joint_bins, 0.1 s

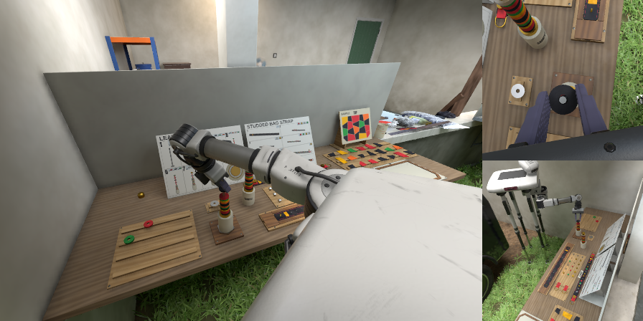R joints 94 110 -86 100 -96 98 105, 597 -429 997, -9 -46 -88, -98 18 0, 31. Torso joints 575. Base. Head -51 30. Camera 227 -70 1392, 55 -67 -50, -77 -63 0

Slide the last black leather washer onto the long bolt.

128 126 126 129 126 127 130 60 128 128 128 128 128 128
